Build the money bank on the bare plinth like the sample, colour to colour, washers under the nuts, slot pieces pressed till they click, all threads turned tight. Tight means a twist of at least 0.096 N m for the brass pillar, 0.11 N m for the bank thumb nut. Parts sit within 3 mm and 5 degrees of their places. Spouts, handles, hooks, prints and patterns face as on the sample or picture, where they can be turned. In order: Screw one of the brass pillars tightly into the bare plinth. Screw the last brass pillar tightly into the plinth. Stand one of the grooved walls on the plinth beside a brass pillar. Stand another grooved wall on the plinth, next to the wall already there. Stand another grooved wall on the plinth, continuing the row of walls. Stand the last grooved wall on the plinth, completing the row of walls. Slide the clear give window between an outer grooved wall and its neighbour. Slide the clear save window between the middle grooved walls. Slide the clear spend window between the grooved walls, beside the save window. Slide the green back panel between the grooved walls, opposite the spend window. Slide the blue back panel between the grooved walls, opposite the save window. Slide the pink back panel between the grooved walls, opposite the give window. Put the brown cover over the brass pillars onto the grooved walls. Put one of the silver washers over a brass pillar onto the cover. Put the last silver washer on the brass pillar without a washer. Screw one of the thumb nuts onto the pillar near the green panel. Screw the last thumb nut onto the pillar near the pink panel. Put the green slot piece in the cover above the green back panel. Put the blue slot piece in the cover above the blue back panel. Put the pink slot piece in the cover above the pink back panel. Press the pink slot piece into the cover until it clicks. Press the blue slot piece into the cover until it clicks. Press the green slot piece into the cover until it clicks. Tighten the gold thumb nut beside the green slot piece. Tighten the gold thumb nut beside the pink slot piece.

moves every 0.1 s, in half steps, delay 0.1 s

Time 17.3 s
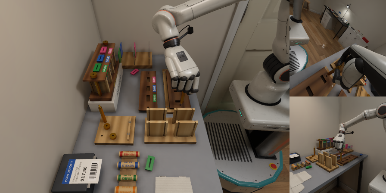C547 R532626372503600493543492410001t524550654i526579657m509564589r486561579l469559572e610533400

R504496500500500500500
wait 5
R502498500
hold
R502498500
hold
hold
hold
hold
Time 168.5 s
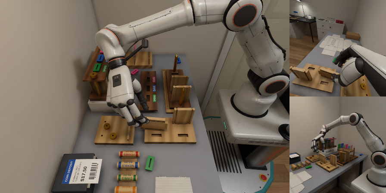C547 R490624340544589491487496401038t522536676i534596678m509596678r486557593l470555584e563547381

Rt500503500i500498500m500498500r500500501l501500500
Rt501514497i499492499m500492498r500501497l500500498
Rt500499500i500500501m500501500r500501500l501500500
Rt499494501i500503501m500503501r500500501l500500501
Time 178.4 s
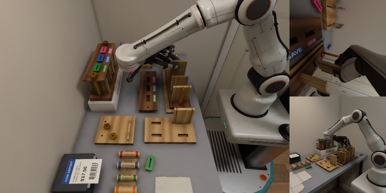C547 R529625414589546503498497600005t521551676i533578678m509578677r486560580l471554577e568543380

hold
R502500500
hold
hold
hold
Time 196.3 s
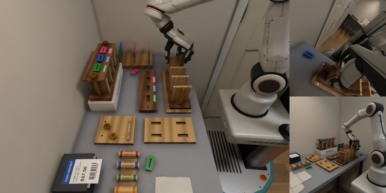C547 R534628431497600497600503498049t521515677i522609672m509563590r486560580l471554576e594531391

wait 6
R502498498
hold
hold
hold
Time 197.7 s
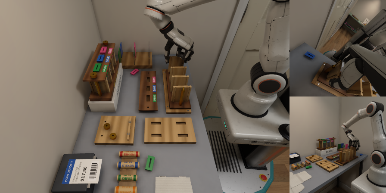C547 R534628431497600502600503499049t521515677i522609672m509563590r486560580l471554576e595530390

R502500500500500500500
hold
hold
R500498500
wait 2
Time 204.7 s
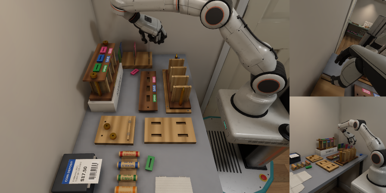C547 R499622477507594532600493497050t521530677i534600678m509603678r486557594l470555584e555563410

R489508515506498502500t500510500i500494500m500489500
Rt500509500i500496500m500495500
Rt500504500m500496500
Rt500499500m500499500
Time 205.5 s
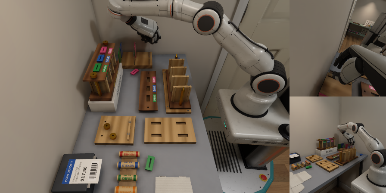C547 R496624480506593536600494497019t522547676i534586678m509587677r486557593l470555584e554565411

Ri500502500
hold
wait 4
R500508498t500506500i500496500m500494500
R500516498
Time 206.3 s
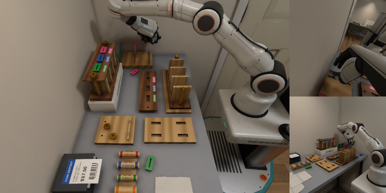C547 R496625480506593535600494497021t521545677i534588678m509588678r486557594l469555585e554565411

R502526500t500506500i500495500m500494500
R502530500t500505500i500495500m500494500
R502524500t500505500i500495500m500494500
R502514498t500505500i500495500m500494500
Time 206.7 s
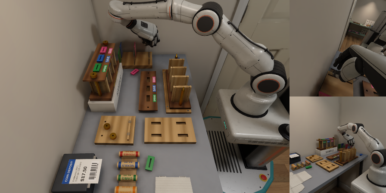C547 R496631480507593536600494497008t522552677i534582678m509580678r486557594l469555585e553566411

Rt500505500i500495500m500494500
Rt499500500i500495500m500499499
Ri500495500
Rt501511496i499497498m499494497r500500498l501500498
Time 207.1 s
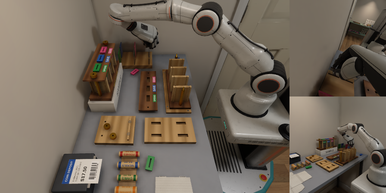C547 R496632480506593536600494497002t521554677i534577678m509577679r486557594l469555585e553565411

R502490500t502522493i498494497m499489496r500500496l501501496
R502480500t503528489i497491495m499487494r500500496
R502466500t503526490i498490496m499487494r500500496l501501496
R502460498r500500496l501501496
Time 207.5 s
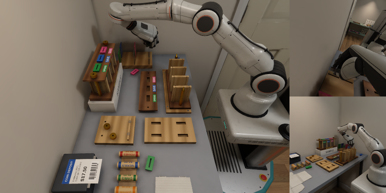C547 R496629480506593535600494497000t521557676i533576678m509576678r486557590l470556581e554565411

R502462498r500500496
R500472498r500501496l500501497
R502486500r500501496l500501497
R502494500
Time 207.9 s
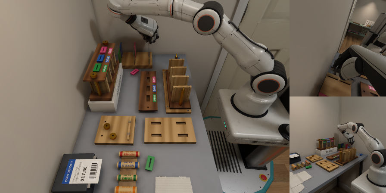C547 R496622480506593535600495497000t522557676i534576678m509576678r486558585l470558576e554565411

Rm499487493r499501497l500501497
hold
Rr499501498l501498501
Rr500501499l501498502
hold
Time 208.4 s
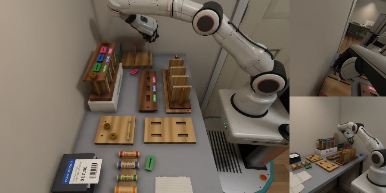C547 R496622480506593536600494497000t522556677i534576678m510575678r486559581l470556575e553565411

Rl502498502
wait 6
R504480498499498508500
R508458497501496516500
R510428493503496518500
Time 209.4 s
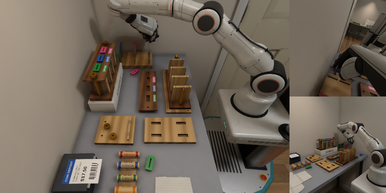C547 R496618480500593536600500499000t522556677i534576678m510575678r486559581l470555576e557560410

R511410489501496518500
R516400477501498514500
R522406463501498508500
R530432444
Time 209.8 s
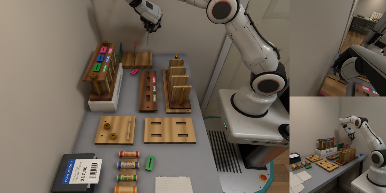C547 R498600477490593537599510501000t522556677i534576678m510575678r486559581l470555576e566549405

R541458424502500500500
R550482413502502496500
R558496410502502494500
R560502412501502492500
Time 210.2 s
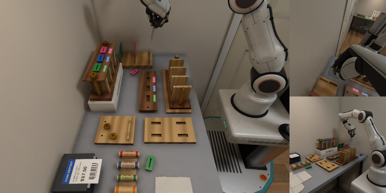C547 R507592460490592539599510502000t522556677i534576678m510575678r486559581l470555576e580537394

R562502414499502490500
R564502416499504488500
R565502418499504488500
R568504416499504486500
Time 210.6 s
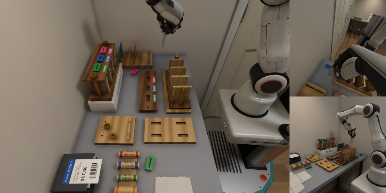C547 R523592440496592540600504501000t522557677i534576678m510575678r486559581l470555576e594530386

R567506418499504486500
R563514422499504486500
R559526430499504486500
R539536452499504488500
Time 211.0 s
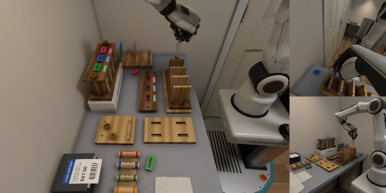C547 R536593425503591541600496500000t522557677i534576678m510575678r486559581l470555576e604527382

R522540475
R508526493498502496500
hold
R500500500
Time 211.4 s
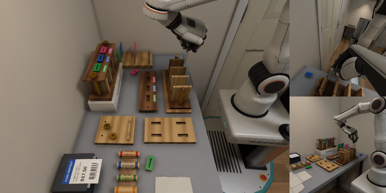C547 R540599420508591542600492498000t522557677i534576678m510575678r486559581l470555576e604527382

hold
hold
hold
hold
hold
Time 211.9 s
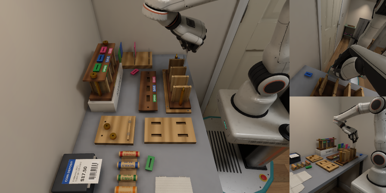C547 R540600420508591541600492498000t522557677i534576678m510575678r486559581l470555576e604527382

hold
R504504502
R504510502
R504512500
R502512500
R500506498
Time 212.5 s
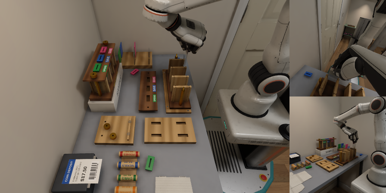C547 R541602420508591541600492498000t522557677i534577678m510575678r486559581l470555576e604527382

R500502498
R502504498
R502506500
R502506502
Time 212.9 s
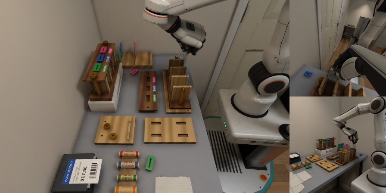C547 R541603419508591541600492498000t522557676i534577678m510575678r486559581l470555576e603528382

hold
R502504502
R502504502
hold
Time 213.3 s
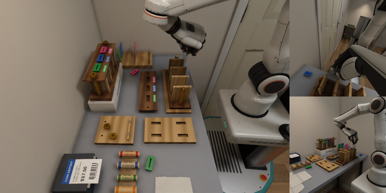C547 R541604419508591541600492498000t522557676i534576678m510575678r486559581l470555576e603528382

hold
hold
R502494502
R502486502
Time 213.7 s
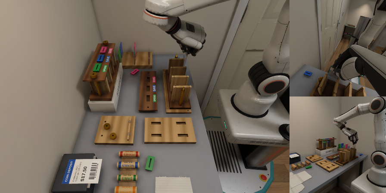C547 R541603420508591541600492498000t522557676i534577678m510575678r486559581l470555576e604528382

R502482502
R502484500
R500490500
hold
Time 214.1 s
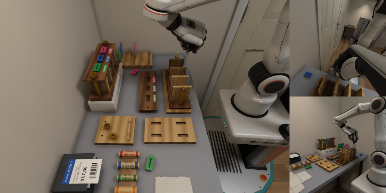C547 R541600420508591541600492498000t522557676i534577678m510575678r486559581l470555576e604527382

hold
hold
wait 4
R499496508500498498500
R497492520500496498500
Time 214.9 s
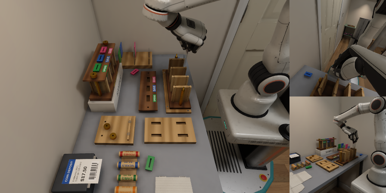C547 R540600420508591541600491499000t522557676i534577678m510575678r486559581l470555576e604527382

R493492540
R492494560
R494496570
R494498568502498500500
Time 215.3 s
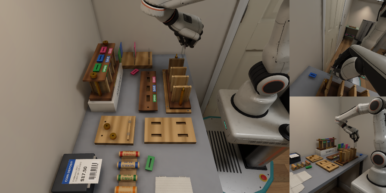C547 R538599432509591540600491500000t522557676i534577678m510575678r486559581l470555576e601528384

R495502552
R496506534
R499512514
R502516502
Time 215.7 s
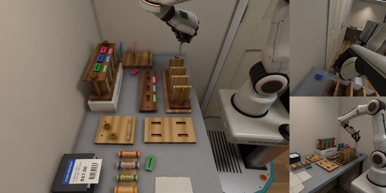C547 R537601440508591541600491500000t522557676i534577678m510575678r486559581l470555576e598529386

R502514498
R500510496
R500504494
R501500492
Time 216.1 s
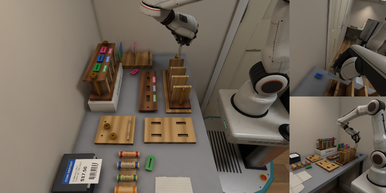C547 R537603439508591542600491500000t522557676i534577678m510575678r486559581l470555576e598529385

R503498492
R502498494
hold
hold
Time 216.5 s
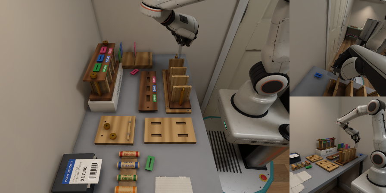C547 R537603438508591542600491501000t522557676i534577678m510575678r486559581l470555576e599529385

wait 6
R502498498
R500498496
hold
R502500498
hold
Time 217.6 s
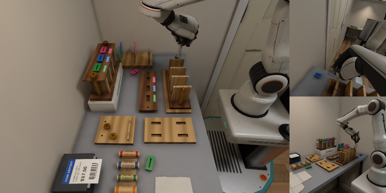C547 R537603438508591542600491501000t522557676i534577678m510575678r486559581l470555576e598529385

hold
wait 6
R502496504498500500500
R501490508
R502482506
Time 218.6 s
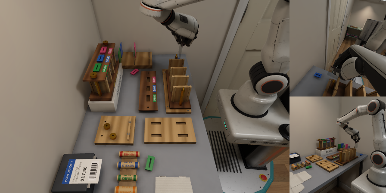C547 R537602438508591541600491501000t522557676i534577678m510575678r486559581l470555576e599529385

R502476500
R505480480
R509490458
R512498439
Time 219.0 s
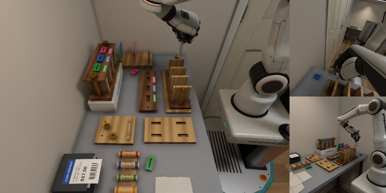C547 R538599434508591541600491501000t522557676i534577678m510575678r486559581l470555576e601528384

R512500431
R510504439
R507508454
R504508474
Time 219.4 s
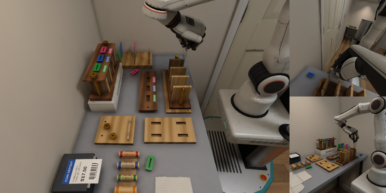C547 R540600421508591542600491501000t522557676i534577678m510575678r486559581l470555576e604527382

R501506490
R500504498
hold
hold
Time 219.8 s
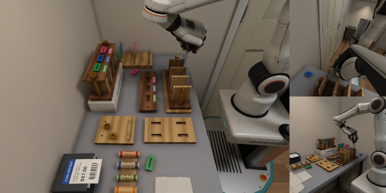C547 R540601419508591541600491501000t522557676i534577678m510575678r486559581l470555576e604527381

hold
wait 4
R502502500
R502506500
R500508500
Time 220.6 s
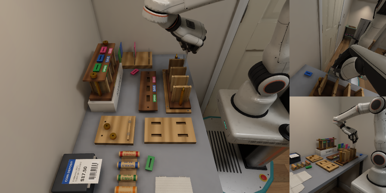C547 R540601419508591541600491501000t522557676i534577678m510575678r486559581l470555576e604528381

R500508500
R502506498
hold
R502502500
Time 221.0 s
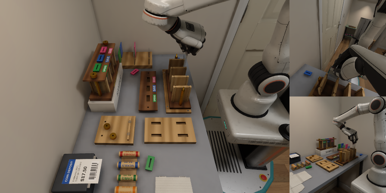C547 R540603419508591541600491500000t522557676i534577678m510575678r486559581l470555576e603528381

R500506500
R500508500
R502506502
hold
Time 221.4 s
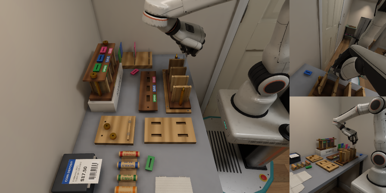C547 R540604419508591541600491501000t522557676i534577678m510575678r486559581l470555576e603528381

R502500500
R502500500
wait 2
R501502508492500501500
R501506514486500501500
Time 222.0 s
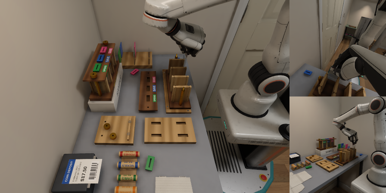C547 R540605419508591540600491501000t522557676i534577678m510575678r486559581l470555576e603528382

R503512514488500501500
R501522508492500501500
R502536504
R502550502
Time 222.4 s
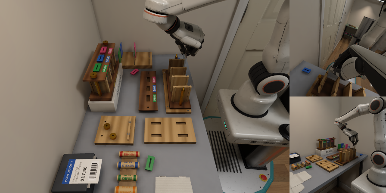C547 R540611421508594533600491501000t522557676i534577678m510575678r486559581l470555576e602528383

R502558500
R502558500
R502550500
R502540500
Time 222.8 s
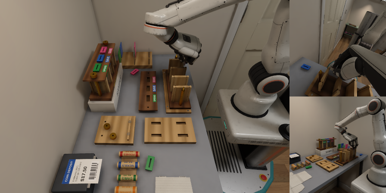C547 R540622421508594533600491501000t522557676i534577678m510575678r486559581l470555576e598529383

R502526498
R502514498
R502506500
hold
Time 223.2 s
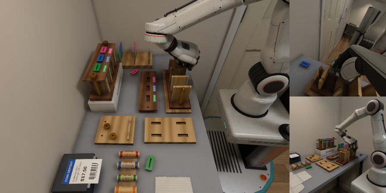C547 R540627421508594533600492501000t522557676i534577678m510575678r486559581l470555576e597529383

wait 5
R500500500t501513496i499495498m499493497l500499501
R500498500t499500500i500499500m500499500l500500501
Rt500499500i500501500m500501500l500501500
Rt500499500i500502500m500502500l501501500
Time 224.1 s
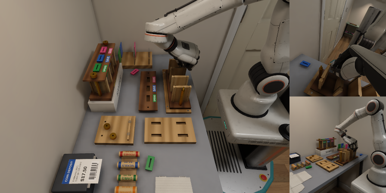C547 R540627421507594533600492501001t522555677i534578678m510576679r486559581l470555576e597529383

Rt500499499m500502499l501500500
R502496500t500498500i500503500m500502500
R502476500t499491500i500508500m500509500r500498503l501500502
R502456500500496500500t499490500i500510500m499511500r500496505l501499503
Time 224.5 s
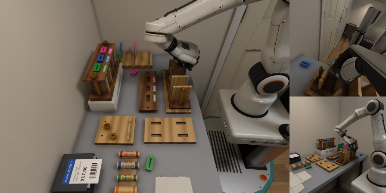C547 R540627421508594533600492501005t522553677i534581678m510579678r486559581l470555576e598529383

R500450502496474500500i500507500r500499508l500501505
R497454508494452500500r500500506l500501504
R493456516494440498500r500500504l500501504
R484462523496436498500r500500503
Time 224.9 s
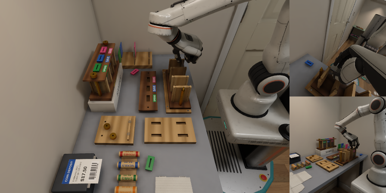C547 R539616422499595530596492527024t521544676i534589678m509589678r486557589l469556582e609527381

R474474530496434498500r500500503l501500502
R470484534494434498500l501500502
R468492536494434496500r500500502
R467498538496434496500
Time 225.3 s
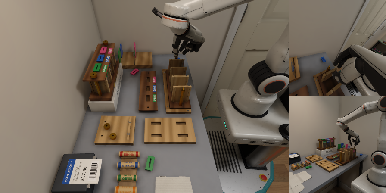C547 R532611428489597521571493570024t521544676i534589678m509590678r486557593l470555584e621526380

R467502538498432496500
R467504538498432496500
R465506538498434496500
R463508538498434496500
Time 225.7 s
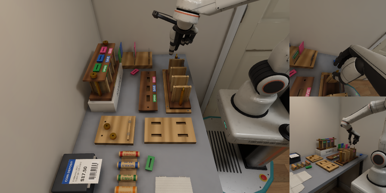C547 R524612436485598511525493596024t521544676i534589678m509590678r486557593l470555585e630526378

R466510536500434498500
R466510536500434498500
R468508534502438496500
R468508532502442498500
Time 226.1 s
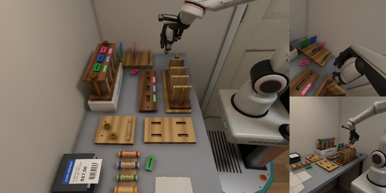C547 R515615444488599501469495595024t521544676i534589678m509590678r486557593l470556585e631527376

R472506528502448498500
R476504527504456500500
R478504523504460500500
R478506523502462500500
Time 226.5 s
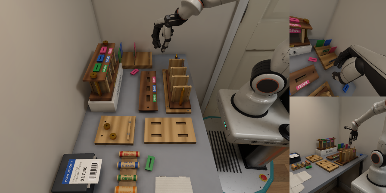C547 R510617448490600499440495580024t521544676i534589678m509590678r486557593l470556585e626526377

R478506523502462500500
R481506521502464500500
R479506521502464500500
R479508521502462500500
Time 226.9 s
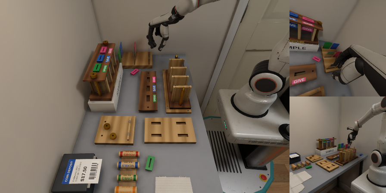C547 R506618453493600498419495559024t521544676i534589678m509590678r486557593l470556585e620526381

R479508521502462500500
R479508521502462500500
R475510522502456500500
R472512524504450500500
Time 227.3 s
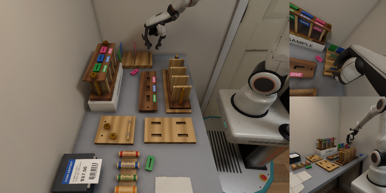C547 R501620457495600499405496531024t521544676i534589678m509590678r486557593l470556585e611527389

R475516522502456500500
R483518517500470500500
R489516509500482502500
hold
